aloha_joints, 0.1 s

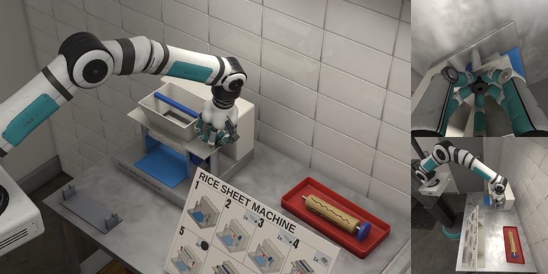R joints 9 54 67 14 64 -123, 721 -44 192, -4 23 -97, -30 93 23, 26, tips 0 -21 146, 19 -7 147, 13 17 147, -13 17 147, -19 -6 146. Torso joints 830. Base. Camera -195 -1190 1438, 47 60 -65, 78 -63 -3
[0.152, 0.946, 1.163, 0.250, 1.120, -2.151, 0.17, 0.000, -0.021, 0.146, 0.019, -0.007, 0.147, 0.013, 0.017, 0.147, -0.013, 0.017, 0.147, -0.019, -0.006, 0.146, 0.830, 0.000, 0.000, 0.000]

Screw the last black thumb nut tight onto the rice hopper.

[0.165, 0.961, 1.146, 0.291, 1.146, -2.013, 0.07, 0.000, -0.016, 0.144, 0.012, -0.005, 0.143, 0.009, 0.012, 0.144, -0.008, 0.012, 0.144, -0.014, -0.004, 0.143, 0.830, 0.000, 0.000, 0.000]
